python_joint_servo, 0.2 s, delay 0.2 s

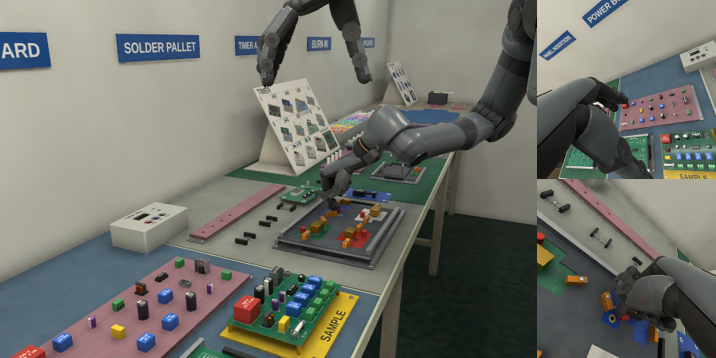R joints -7 39 -33 122 -9 -83 73, 444 -262 38, -3 -6 -100, 86 -51 0, 0, tips 43 82 85, 23 44 118, 6 36 73, -12 33 68. L joints 55 64 -37 132 57 -96 68, 534 139 363, 0 0 -100, -100 0 0, 96, tips 17 13 122, 29 -106 123, 6 -107 125, -18 -107 121. Torso joints 708. Base. Camera 582 706 401, 2 -96 -30, -100 -2 -1
right.servo_j([-0.130, 0.682, -0.584, 2.124, -0.162, -1.456, 1.272])
right.gripper.move(0.000)
right.move_thumb(0.043, 0.082, 0.085)
right.move_index(0.023, 0.044, 0.118)
right.move_middle(0.006, 0.036, 0.073)
right.move_ring(-0.012, 0.033, 0.068)
left.servo_j([0.954, 1.110, -0.649, 2.296, 0.993, -1.669, 1.187])
left.gripper.move(0.096)
left.move_thumb(0.017, 0.013, 0.122)
left.move_index(0.029, -0.106, 0.123)
left.move_middle(0.006, -0.107, 0.125)
left.move_ring(-0.018, -0.107, 0.121)
torso.move(0.708)
base.move(0.000, 0.000, 0.000)

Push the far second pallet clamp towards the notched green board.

right.servo_j([-0.135, 0.668, -0.626, 2.218, -0.200, -1.558, 1.281])
right.move_thumb(0.042, 0.082, 0.086)
right.move_index(0.024, 0.044, 0.118)
right.move_middle(0.006, 0.037, 0.073)
right.move_ring(-0.013, 0.033, 0.068)
left.servo_j([0.952, 1.111, -0.647, 2.297, 0.993, -1.668, 1.186])
